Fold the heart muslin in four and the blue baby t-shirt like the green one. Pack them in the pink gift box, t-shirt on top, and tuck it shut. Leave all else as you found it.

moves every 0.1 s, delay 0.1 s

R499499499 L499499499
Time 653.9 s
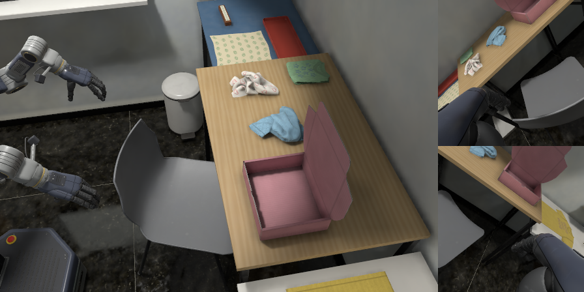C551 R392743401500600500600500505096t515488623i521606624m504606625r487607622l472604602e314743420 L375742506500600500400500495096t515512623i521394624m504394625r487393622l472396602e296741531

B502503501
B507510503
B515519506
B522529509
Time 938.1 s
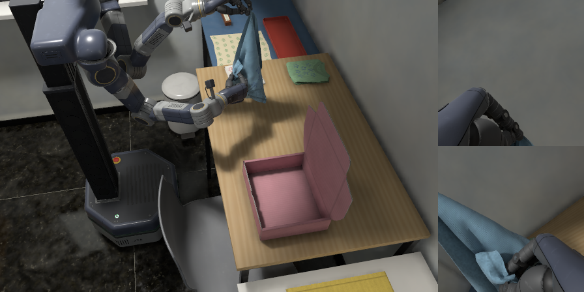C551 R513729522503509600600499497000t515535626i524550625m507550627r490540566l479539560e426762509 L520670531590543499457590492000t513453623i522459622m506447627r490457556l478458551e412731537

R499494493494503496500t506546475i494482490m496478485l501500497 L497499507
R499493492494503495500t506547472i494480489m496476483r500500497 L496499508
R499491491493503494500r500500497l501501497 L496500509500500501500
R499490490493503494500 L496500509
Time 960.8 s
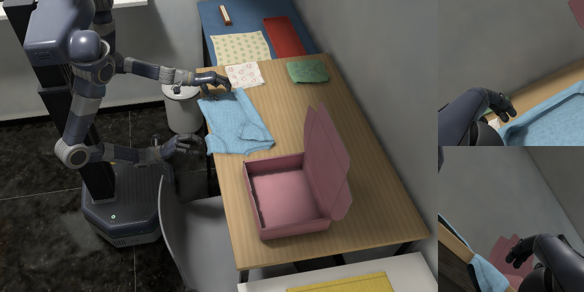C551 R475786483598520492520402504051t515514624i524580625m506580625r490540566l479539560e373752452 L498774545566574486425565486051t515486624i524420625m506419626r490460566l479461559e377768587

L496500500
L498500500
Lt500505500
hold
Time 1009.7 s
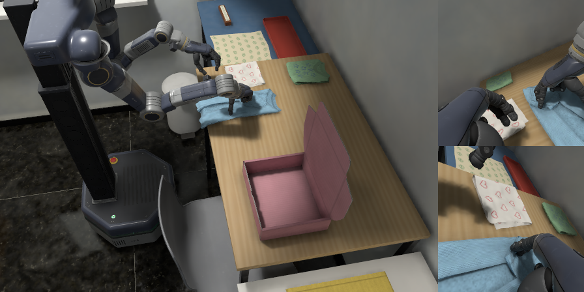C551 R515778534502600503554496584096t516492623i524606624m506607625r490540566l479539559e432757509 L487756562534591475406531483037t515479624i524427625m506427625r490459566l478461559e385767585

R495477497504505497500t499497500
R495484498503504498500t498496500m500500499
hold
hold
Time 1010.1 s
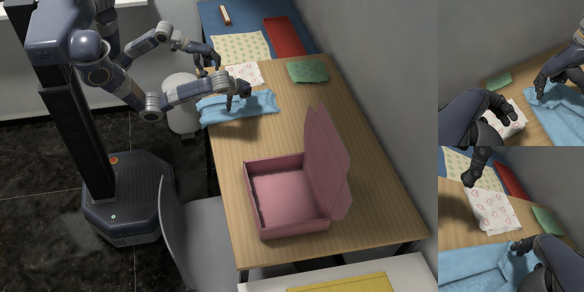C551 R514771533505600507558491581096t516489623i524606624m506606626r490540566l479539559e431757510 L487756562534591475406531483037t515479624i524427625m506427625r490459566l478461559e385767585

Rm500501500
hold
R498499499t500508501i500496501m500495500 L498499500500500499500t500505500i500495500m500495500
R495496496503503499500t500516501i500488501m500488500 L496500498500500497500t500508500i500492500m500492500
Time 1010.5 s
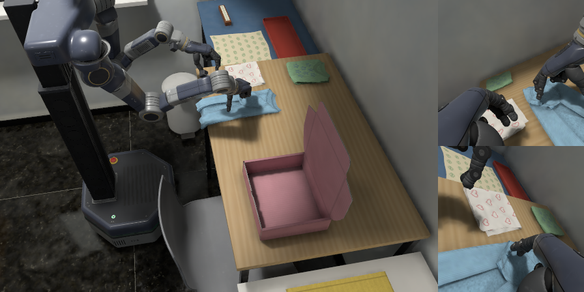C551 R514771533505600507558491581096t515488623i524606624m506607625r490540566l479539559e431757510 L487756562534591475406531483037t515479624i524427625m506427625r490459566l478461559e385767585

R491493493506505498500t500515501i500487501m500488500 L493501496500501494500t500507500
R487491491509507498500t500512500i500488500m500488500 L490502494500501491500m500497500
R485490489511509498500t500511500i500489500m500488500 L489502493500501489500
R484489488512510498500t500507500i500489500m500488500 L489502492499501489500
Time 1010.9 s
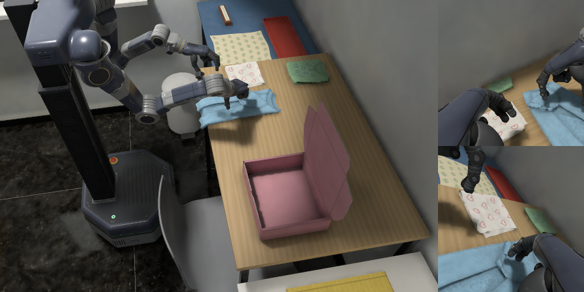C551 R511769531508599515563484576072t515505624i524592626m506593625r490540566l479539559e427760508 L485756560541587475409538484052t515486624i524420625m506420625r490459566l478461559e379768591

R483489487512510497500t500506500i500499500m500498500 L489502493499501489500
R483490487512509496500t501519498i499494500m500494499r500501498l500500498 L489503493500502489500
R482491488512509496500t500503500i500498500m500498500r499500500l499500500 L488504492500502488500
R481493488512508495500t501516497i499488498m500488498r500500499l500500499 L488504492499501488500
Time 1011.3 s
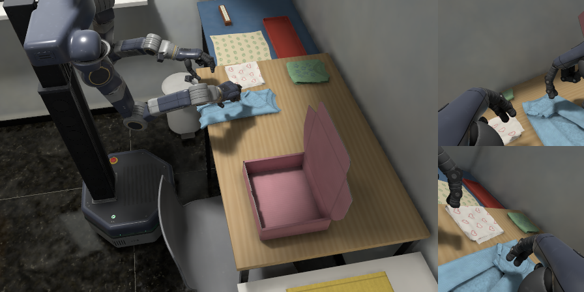C551 R504764526515594531572468561052t516516624i524584626m506584625r490540565l479539559e416765504 L481757557555579474416553486052t515487624i524420625m506420625r490459566l478461559e370767602

R479496488512507493500t499491501i500499500m500499501r500500501l500500501 L488504492499501489500
R478498489511507492500r500500501 L489505492500501489500
R478499490511506491500t499489501 L488506491500501489500
R478500491511505490500 L488507491500502489500e493494514
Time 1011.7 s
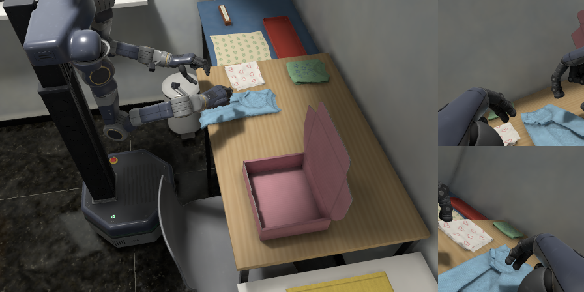C551 R496761521528585544575452545046t515518624i523578625m506579625r490540566l478539559e397768493 L477759553567569473427567487052t515487624i524420625m506420625r490459566l478461559e363764611

R478501491510505489500e446487461 L488508491500502488500
R478502492510505489500e449482463 L488510491500501488500
R478503492510505489500 L487511490500501489500
R477506491510505489500 L487511489501502489500
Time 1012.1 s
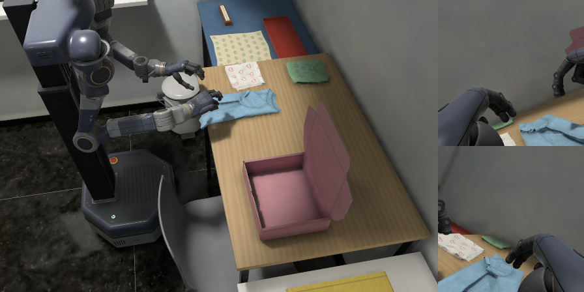C551 R488761517544572554569434531051t515514624i523580626m506580626r490540566l478539559e374763477 L472762549577557471439578489052t515487624i524420625m506420625r490459566l478461559e361762616

R477509493509504488500 L487511489501502488500
R478512494508503487500 L487511490500501488500
R478512496506502485500 L488512490500501489500
R478514497505502484500 L490515489501502489500
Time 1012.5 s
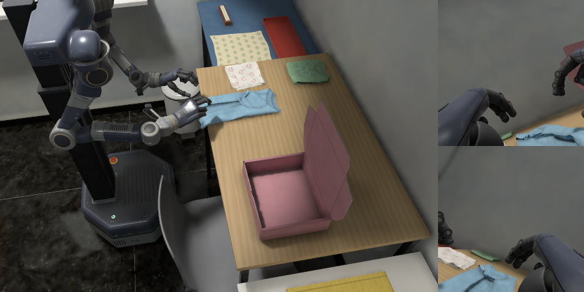C551 R478765514559555559558420517051t515514624i523580626m506580626r490540566l478539559e359755477 L467767544585543470453588492052t515487624i524420625m506420625r490459566l478461559e363761619

R479516496505502484500 L491518489501502489500
R482520496505501485500 L494521490501501489500
R486526497504501485500 L497524491501500490500
R492531498503500486500e520513505 L500526492501500492500
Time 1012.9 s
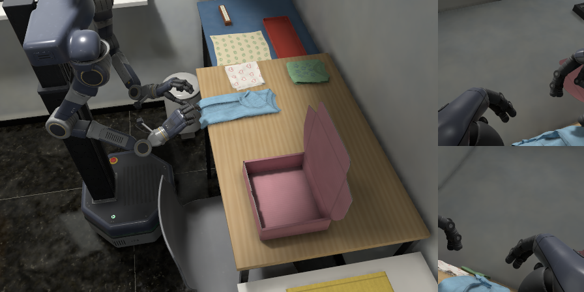C551 R470771512571535561539408508051t515514624i523580626m506580626r490540566l478539559e355754487 L463774540591529469468595494052t515487624i524420625m506420625r490459566l478461559e368763616

R498534499502500488500e526515500 L501525493502500493500
R501527500501500492500 L501519496501500495500
R501517500500499496500 L501512498500500497500
R500508500500499498500 L500505499
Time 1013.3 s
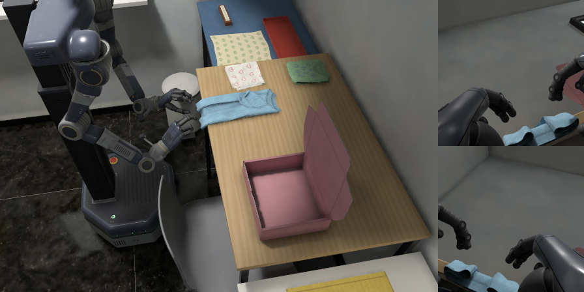C551 R468784511577519561522402504051t515514624i523580626m506580626r490540566l478539559e364759489 L464784537593519469478598496052t515487624i524420625m506420625r490459566l478461559e372766608

R499502501
hold
hold
hold
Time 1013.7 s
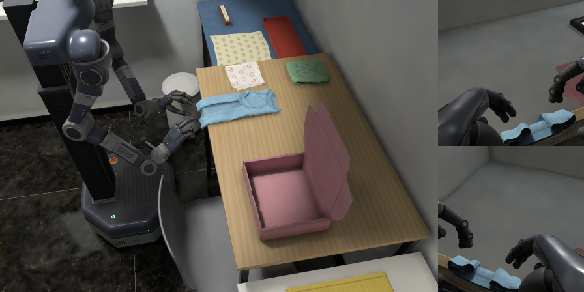C551 R469786512577518562520402504051t515514624i523580626m506580626r490540566l478539559e366761489 L464786536593518469479598496052t515487624i524420625m506420625r490459566l478461559e373766607

hold
L500500500
hold
L500500500
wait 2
R510498502 L510497500
R520496503 L521496500
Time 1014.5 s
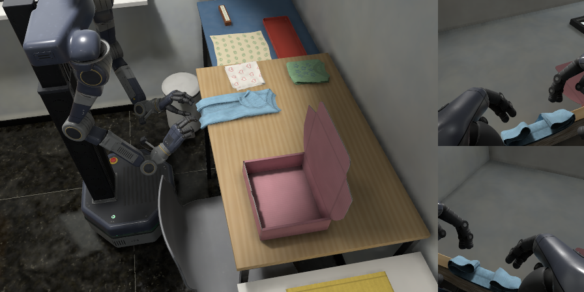C551 R469786512577518562520402504051t515514624i523580626m506580626r490540566l478539559e366760489 L464786536593518469479598496052t515487624i524420625m506420625r490459566l478461559e373766607

R525496504 L526497502
R525498504 L525499503
R523498504 L522499504
R518497503 L518497503
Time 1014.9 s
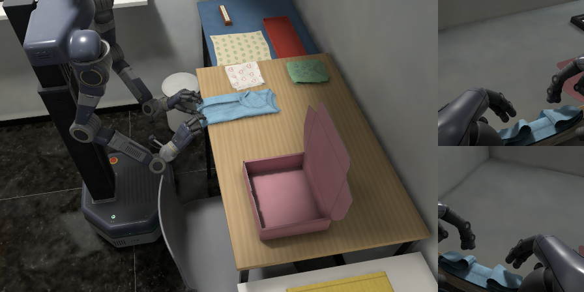C551 R479785513576518562520402504051t515514624i523580626m506580626r490540566l478539559e373763490 L474785537593519469479598496052t515487624i524420625m506420625r490459566l478461559e374767601

R511496502 L511496502
R504495501 L504495501
R497495500 L497494500
R494495500 L494495500
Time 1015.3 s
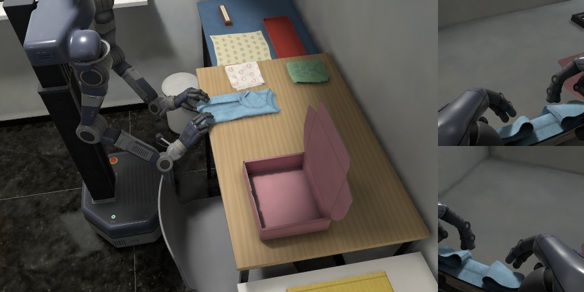C551 R484783514577518562520402504051t515514624i523580626m506580626r490540566l478539559e377765490 L480783538593519469479598496052t515487624i524420625m506420625r490459566l478461559e375767598

R493495500 L493496499
R493494499 L493495499
R494494499 L494493499
R495492499 L495492500
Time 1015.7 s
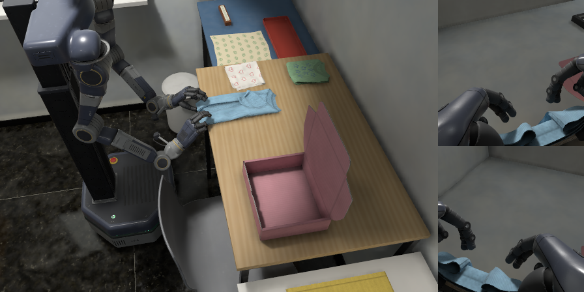C551 R482781514577518562520402504051t515513624i523580626m506580626r490540566l478539559e374764490 L478781538593519469479598496052t515487624i524420625m506420625r490459566l478461559e374767601

R495491500 L495491500
R496491500 L496490500
R497494500 L497494500
hold
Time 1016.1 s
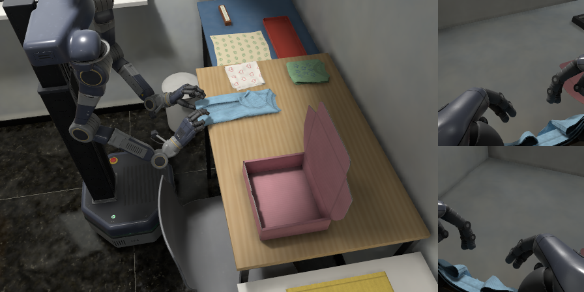C551 R480778514577518562520402504051t515513624i523580626m506580626r490540566l478539559e371763490 L476778537593519469479598496052t515487624i524420625m506420625r490459566l478461559e373767603

R499499500 L499499500
hold
Rt500505500i500496500m500495500 Lt500495500i500504500m500504500
R499500500t500506500i500495500 L499500500t500494500i500505500m500505500
R499501500i500495500m500494500 L499501500m500505500
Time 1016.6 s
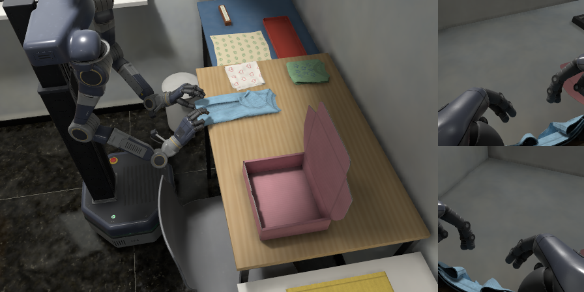C551 R480777514577518562520402504050t515514624i523579626m506579626r490540566l478539559e371763490 L476777537593519469479598496050t515486624i524420625m506421625r490459566l478461559e373767604

R499502500t500504500i500494500m500494500 L499501500t500496500i500504500m500505500
R498502500t500504500i500494500m500494500 L499502500t500496500i500504500m500505500
Rt500504500i500494500m500494500 L498502500i500504500m500505500
R498501501t500504500i500494500m500494500 L498501500t500496500i500504500m500505500
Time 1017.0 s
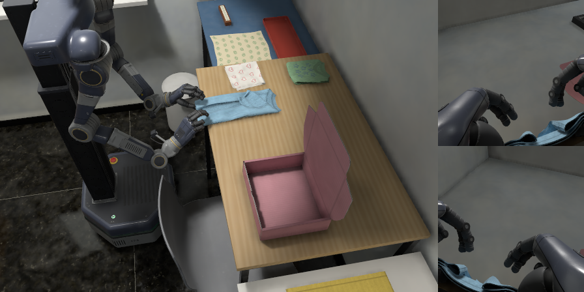C551 R480778514577518562520402504036t515520624i523571626m506571626r490540566l478539559e371763490 L476778537593519469479598496038t515480624i524426625m506427625r490459566l478461559e373767603

R498502501t500504500i500494500m500494500 L498501500t500496500i500504500m500505500
Rt500504500i500494500m500494500 L498502500t500496500i500504500m500505500
R499501500t500505500i500494500m500494500 Lt500496500i500504500m500505500
R499501500t500505500i500494500m500494500 L499501499t500496500i500504500m500505500
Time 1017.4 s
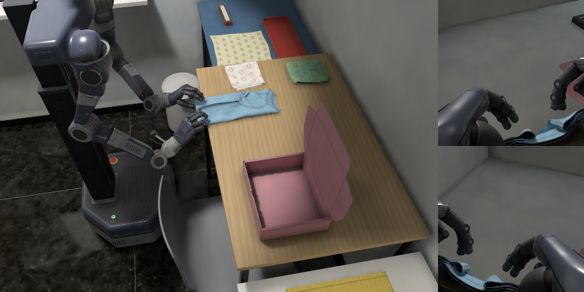C551 R480779514577518562520402504024t515525624i523564626m506564626r490540566l478539559e371763490 L475779537593518469479598496028t515475624i524431625m506434625r490459566l478461559e373767603

R498501500t500505500i500494500m500494500 L499501499t500496500i500504500m500505500
R498501500t500505500i500493500m500494500 L498502500t500496500i500504500m500505500
R498502500t500505500i500493500m500494500 L498502500t500496500i500504500m500505500
Rt500505500i500493499m500494499 Lt500496500i500504500m500505500
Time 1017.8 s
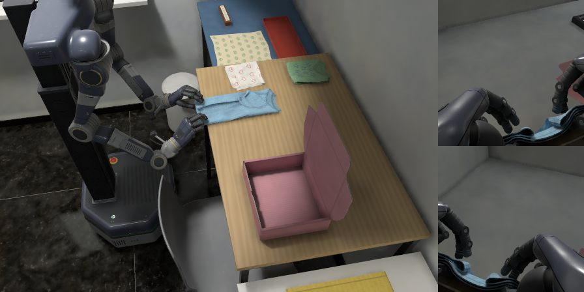C551 R479780514577518562520402504010t515531624i523556626m506556626r490540566l478539559e371763490 L475780537593518469479598496018t515471624i524436625m506440625r490459566l478461559e373767603

R499501500t500505500i500493498m500494499 L499501500t500495500i500504500m500505500
R499501500t500505500m500494500 L498502500t500495500i500504500m500505500
R498502500t500507500i500496499 Lt500495500i500504500m500505500
Rt500505499i499499500m500497499 L499501500t500495500i500504500m500505500
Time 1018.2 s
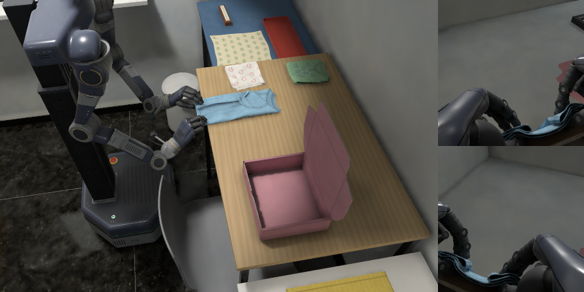C551 R479780514577518562520402504001t515534625i524550625m507551627r490540566l478539559e371763490 L475781537593519469479598496007t515465624i524441625m506446626r490459566l478461559e373767603

Rt502522492i497491496m498489493r500500499l501500499 L499501500t500495500i500505500m500506500
Rt504537483i494482492m497481488r500500497l501500497 L499500500t500494500i500505500m500506499
Rt506546474i492477488m497476484 Lt500492499i500505500m500503498
Rr500500497l501500497 Lt500496499i500506500
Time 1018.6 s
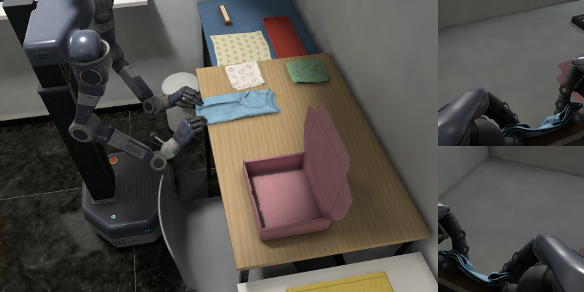C551 R479781514577518562520402504000t515535625i524550626m505551627r490540565l479539558e371763490 L475781537593518469479598496002t515464626i524446626m507449627r490459566l478461559e373767603

Rr500500497l501500498 Li500507499
Rl500500498 Lt501485495i498507497m498510496
Rr500500497l500500498 Lt503468487i495513494m497517492r500500498l501500498
Rl500500498 Lt506455475i493519490m497523486r500500497
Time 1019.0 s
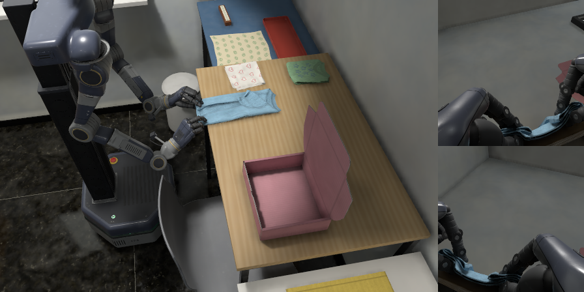C551 R479781514577518562520402504000t515535625i524548625m507550627r490540561l479539555e371763490 L475781537593519469479598496000t515464626i525449626m507448627r490459566l478461559e373767603

Rr500501497l500501498 Lt506454473i494521489m497524484l501500497
Rl500501498 Lt506454473m496524484r500500497
Lr500500497l501500498
Rr500501499l500501499 Ll500500498
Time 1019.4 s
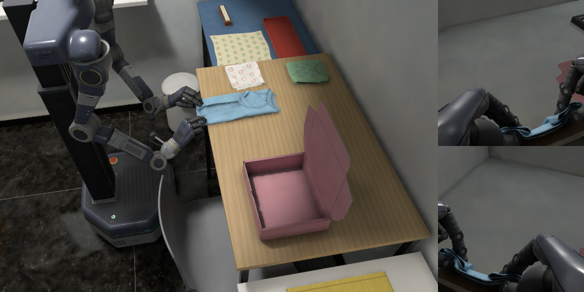C551 R479781514577518562520402504000t515535625i524548625m507550627r490540558l479540553e371763490 L475781537593518469479598496000t514462625i524449625m506449627r490459562l479461556e373767603

R501498501500500501500l500501499 L501498501500500501500r500500497l500500498
R506493502499500505500 L506493502500500504500l500500498
R510487503498500508500r499501499l500501499 L511487503499500508500r500499497l500499498
R514482504498500511500e493497493 L516481504498500511500l500499498
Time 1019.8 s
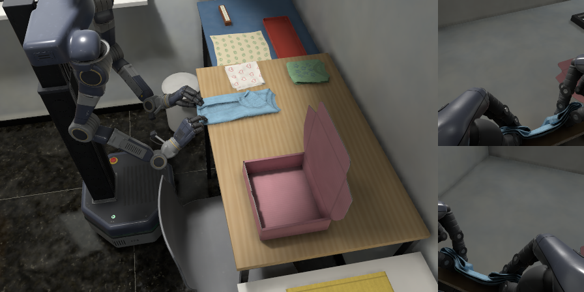C551 R480780514576521562523403504000t515535625i524548625m507550627r490541557l478541551e371762490 L476780537593521469477597496000t515462625i524449625m506449627r490460559l479460554e373767603

R521477504498500513500t506547473r500501499 L523476506497499513500l500499498
R523478505498500514500r500501499 L522479504498500514500t506458477i495519491m497522486r499499498
R520479504498500514500 L520479504498500514500t507455473i494521489m497524484l500499499
R518479504498500514500 L518479504498500514500r499499499
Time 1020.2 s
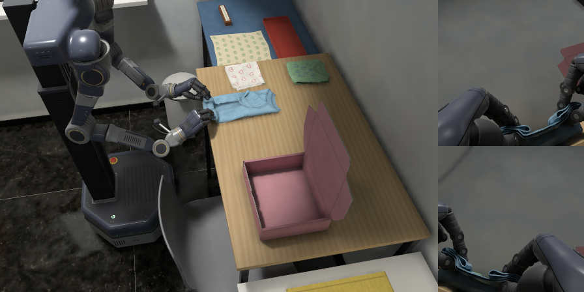C551 R488772516570537561541409508000t516535625i524548625m507548626r490542556l478542551e369762487 L484772539587537468459591493000t515462625i523449625m507449627r490458557l478459552e371766604

R517479503498501513500 L517480503498500513500t507454473r500499500
R516482503498501512500t505544477i493481490m497480487 L515483503498500512500
R514486503498500511500r500501500 L514487503498500511500t505459478i495518491m497522486r500499499
R513488503498500510500t504537483i494484492m497484490r500501499 L513488503498500510500t504466484i496514493m498518489l500499499
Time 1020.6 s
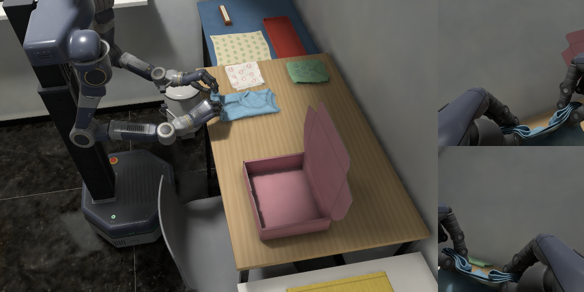C551 R495764518561552559558419511000t515535625i524548625m507548626r490543556l478542551e374763483 L492765540578553467441580490000t515462625i524449625m506449627r490457556l478458551e373767600

R513490503499500510500t502529488i496488494m498487492l500501499 L513489504498499510500t503474489i497510495m498514492r500499498
R512490503499500510500t502526490i496489495m498489493 L512490503499500510500t503475490i497510496m498514493r500499499
R514491504498501512500 L514492504499500512500i495509496
R516492504497501514500m497488494l501499501 L515492504498500513500r500500501
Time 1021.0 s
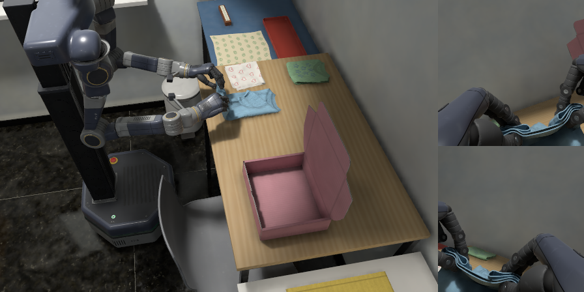C551 R501760519553562558569429513000t516535626i526548625m508549626r490543555l478543550e383766486 L497760542570563465430570487000t516462625i525449625m509449627r490456555l478457550e377768593

R517493504498500514500r500500501 L516493503498500514500l501501501
R517494503498500514500t502527490 L517494503498501515500
R517494503497500515500 L516494503498501515500
R516494503497501515500t502528489i497488495m497488493 L516494503498500514500
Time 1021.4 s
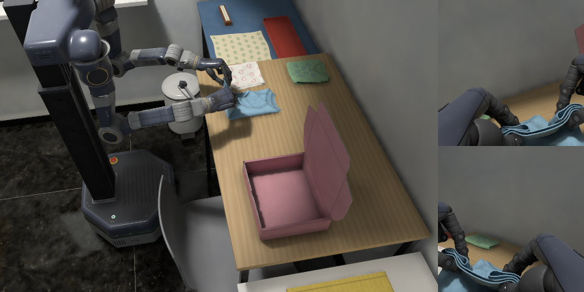C551 R508758521539574555582445515000t516535626i523549625m508548626r490543556l478542551e398768493 L505758543555575463417554485000t516462625i524449625m509449627r490457556l478458551e388767585

R513495503498501512500e535494517 L513495503498500511500
R508496502499500507500t502527490i496489495m498489493 L508496503499500507500
R503497501499500503500 L503498502499500504500
R500499500499500501500
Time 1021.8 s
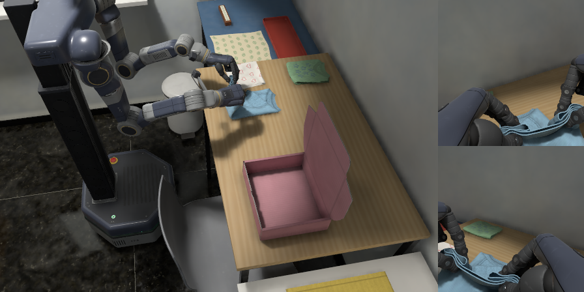C551 R514756522525581553591461516000t516535626i525548625m505547625r490543556l478542551e413766500 L510756545542582460409539484000t516462625i524449625m509449627r490457556l478458551e398764578

hold
Ri497488495m502491495
hold
hold
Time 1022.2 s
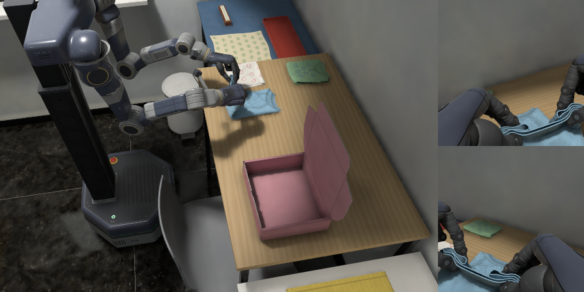C551 R514756522524582552591462516000t515537625i522550625m504547625r490543556l478542551e414765500 L510756545541582459409537484000t516462625i524449625m509449627r490457556l478458551e399763578

hold
hold
hold
B506500500
B519500500
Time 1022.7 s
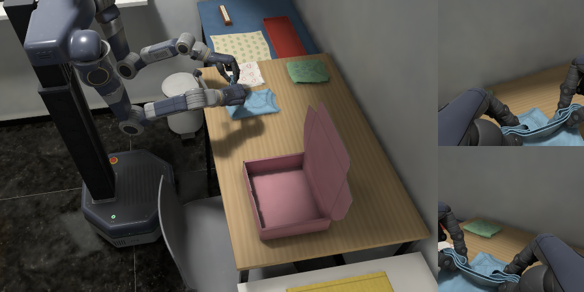C551 R514756522524582552591462516000t516536626i522550625m508548626r490543556l478542551e414765500 L510756545541582460409537484000t516462625i524449625m509449627r490457556l478458551e399763578

B531500500
B535500500
B530500500
B517500500
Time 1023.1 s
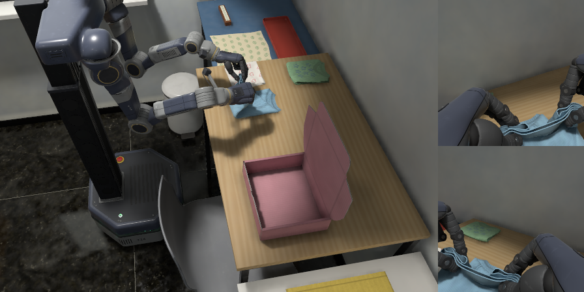C551 R525756524525582552591462516000t516536626i522550625m508548626r490543556l478542551e425765502 L521756547541582460409537483000t516462625i524449625m509449627r490457556l478458551e410763580

hold
R490494499
hold
hold
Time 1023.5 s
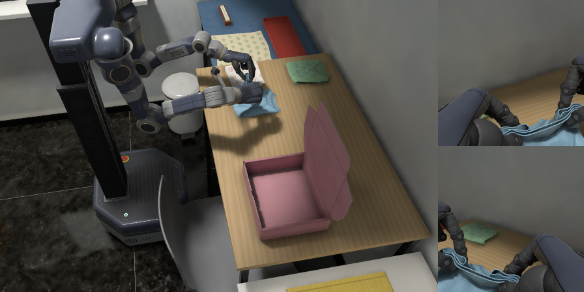C551 R529755524525582552591462516000t516536626i522550625m508548626r490543556l478542551e429766502 L525756547541582459409538484000t516462625i524449625m509449627r490457556l478458551e414764581

hold
hold
hold
hold
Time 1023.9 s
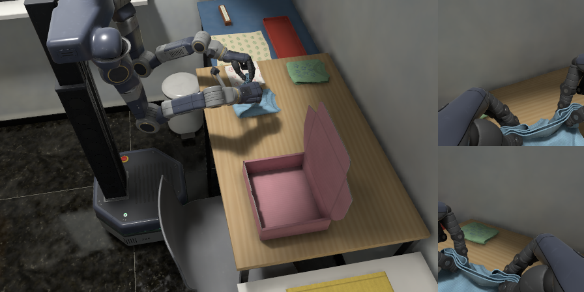C551 R530756524524582552591462517000t516536626i522550625m508548626r490543556l478542551e429765503 L526756548541582459409537483000t516462625i524449625m509449627r490457556l478458551e414763581

hold
hold
L501500501
R503501501499500503500 L503501502499500503500
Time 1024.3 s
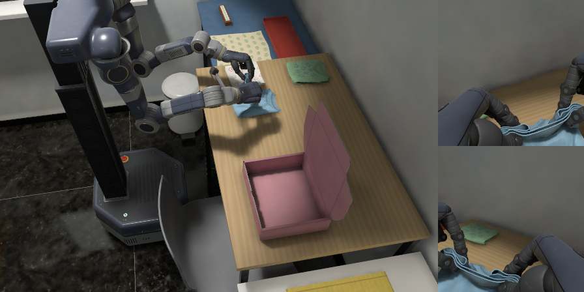C551 R529756524525582552591462516000t516536626i522550625m508548626r490543556l478542551e429765503 L525756547541582460409537484000t516462625i524449625m509449627r490457556l478458551e414764581

R506503502499500507500 L505503502499500507500
R509505503499500510500 L509504502499500510500
R511506503498500512500 L511505503498500511500
R512506503498500512500 L512506504498500512500
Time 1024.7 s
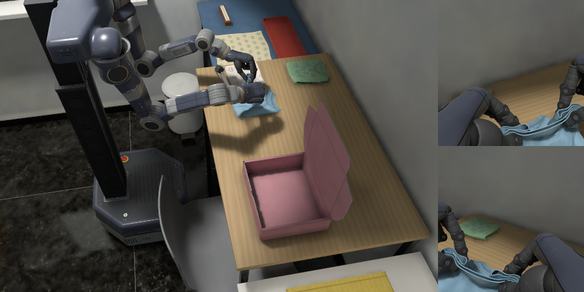C551 R532757525517584551594471517000t516536626i522550625m508548626r490543556l478542551e435764505 L528758548533585458406529483000t516462625i524449625m509449627r490457556l478458551e419761579

R511506504498500512500 L511506504498500513500
R511506504498500513500 L511506503498500513500
R511506503497500513500 L511507503498500512500
R511506503497500512500 L511507503498500512500
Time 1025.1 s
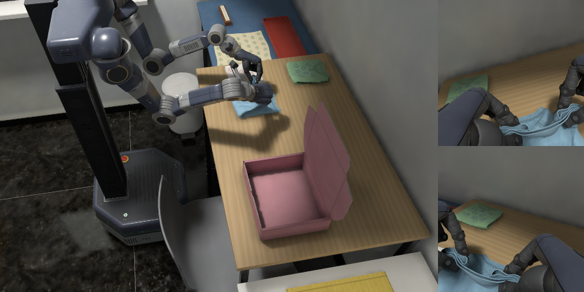C551 R536761526500588548598490518000t516536626i522550625m508548626r490543556l478542551e446759508 L533761549517588455402509482000t516462625i524449625m509449627r490457556l478458551e429756575

R510507503498500512500 L510507503498500512500
R510507503498500512500 L510507503498500513500
R510507504498501512500 L509508503498500513500
R510508503498501513500 L509508504498500512500
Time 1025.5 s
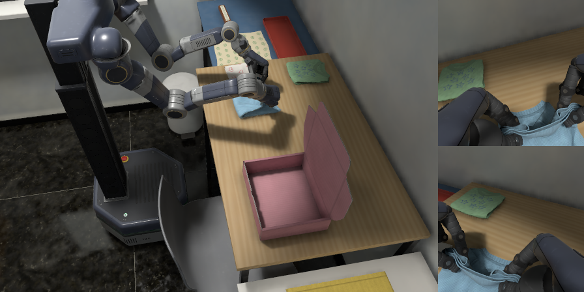C551 R541764528483588545598509518000t516536626i522550625m508548626r490543556l478542551e456752509 L537764550499588452402490483000t516462625i524449625m509449627r490457556l478458551e439749574

R509509502498500513500 L509508503498500512500
R508509503498500512500 L509508503499500512500
R508509503498500512500 L508509503499499512500
R508509502497500512500 L508509502498499512500
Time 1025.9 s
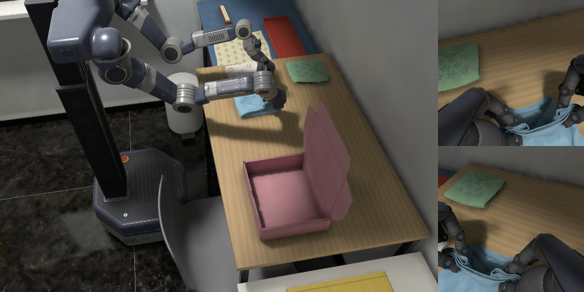C551 R545768529467584542594529517000t516536626i522550626m508548626r490543556l478542551e465745509 L541768551483584449406471484000t516462625i524449625m509449627r490457556l478458551e449740575

R508508502497500512500 L508508502498500512500
R506506502498500509500 L506506502499500509500t502473489i497511496m496515492
R502503501499500505500t501528489i498486494m497488493 L502504502499500505500t502469486i496513494m496517490
Rt501526490i498487495m497489494 L499501501t502470487m496516490
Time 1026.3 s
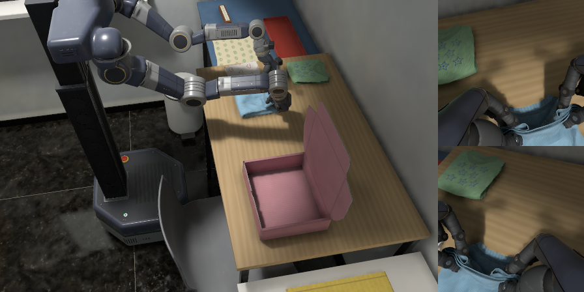C551 R548772529452579539588545516000t516536626i522550626m508548626r490543556l478542551e473735507 L544772552469579447412455484000t516462625i524449626m508449627r490457556l478458551e458729579

R498499501 Lt502475490i498510495m498514492
Ri494490496 L498499500500500500500
hold
Ri497489495 L499499501i497510496
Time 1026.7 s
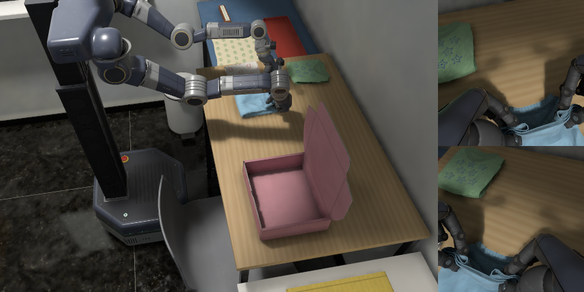C551 R548772529451578539587547516000t516536626i524549625m507548626r490543556l478542551e474734507 L544772552467578446413453485000t515461625i524449625m506449627r490457556l478458551e459727579

hold
R499499500
hold
L497498500
